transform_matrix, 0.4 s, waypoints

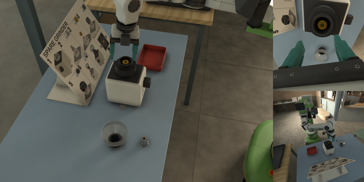R 842 400 257, 7 11 -99, -86 -50 -12, 72. Camera 424 1096 981, 30 -58 -75, -89 -46 0
matrix: 0.504 -0.861 0.074 0.842 -0.862 -0.495 0.107 0.400 -0.055 -0.118 -0.992 0.257; gripper: 0.072

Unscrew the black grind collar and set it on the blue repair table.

matrix: 0.196 -0.981 -0.001 0.846 -0.981 -0.196 -0.003 0.375 0.002 0.002 -1.000 0.214
